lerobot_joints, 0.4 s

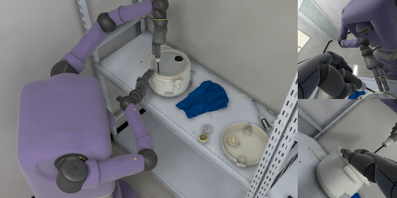R joints 71 -7 -88 96 2 -59 63, 425 242 123, 45 37 -81, 49 65 57, 39, tips 62 75 74, 26 130 85, 7 130 85. L joints 118 43 -85 70 132 -103 -66, 491 262 352, 3 5 -100, 28 96 6, 21, tips 16 -21 105, 26 -58 106, 7 -58 106. Torso joints 352. Camera 282 -862 1445, 8 61 -79, 98 -20 -6
{"right_j1.pos": 70.9, "right_j2.pos": -7.1, "right_j3.pos": -87.7, "right_j4.pos": 95.9, "right_j5.pos": 1.7, "right_j6.pos": -59.2, "right_j7.pos": 63.3, "right_grip.pos": 47, "right_thumb_x.pos": 61.8, "right_thumb_y.pos": 75.0, "right_thumb_z.pos": 73.8, "right_index_x.pos": 26.3, "right_index_y.pos": 129.8, "right_index_z.pos": 84.9, "right_middle_x.pos": 7.2, "right_middle_y.pos": 129.8, "right_middle_z.pos": 84.9, "left_j1.pos": 118.0, "left_j2.pos": 42.6, "left_j3.pos": -84.8, "left_j4.pos": 69.7, "left_j5.pos": 132.4, "left_j6.pos": -102.8, "left_j7.pos": -65.9, "left_grip.pos": 26, "left_thumb_x.pos": 16.4, "left_thumb_y.pos": -20.8, "left_thumb_z.pos": 105.3, "left_index_x.pos": 26.3, "left_index_y.pos": -57.7, "left_index_z.pos": 106.3, "left_middle_x.pos": 7.2, "left_middle_y.pos": -57.8, "left_middle_z.pos": 106.3, "t1.pos": 351.9}

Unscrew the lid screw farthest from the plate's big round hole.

{"right_j1.pos": 62.0, "right_j2.pos": -6.3, "right_j3.pos": -86.5, "right_j4.pos": 90.6, "right_j5.pos": -27.1, "right_j6.pos": -45.2, "right_j7.pos": 77.5, "right_grip.pos": 51, "right_thumb_x.pos": 62.1, "right_thumb_y.pos": 74.7, "right_thumb_z.pos": 74.0, "right_index_x.pos": 26.3, "right_index_y.pos": 132.3, "right_index_z.pos": 81.4, "right_middle_x.pos": 7.2, "right_middle_y.pos": 132.3, "right_middle_z.pos": 81.4, "left_j1.pos": 116.7, "left_j2.pos": 39.1, "left_j3.pos": -83.7, "left_j4.pos": 64.4, "left_j5.pos": 132.8, "left_j6.pos": -109.8, "left_j7.pos": -76.4, "left_grip.pos": 8, "left_thumb_x.pos": 21.2, "left_thumb_y.pos": -56.1, "left_thumb_z.pos": 89.4, "left_index_x.pos": 26.3, "left_index_y.pos": -33.5, "left_index_z.pos": 94.6, "left_middle_x.pos": 7.2, "left_middle_y.pos": -44.3, "left_middle_z.pos": 100.7, "t1.pos": 353.4}
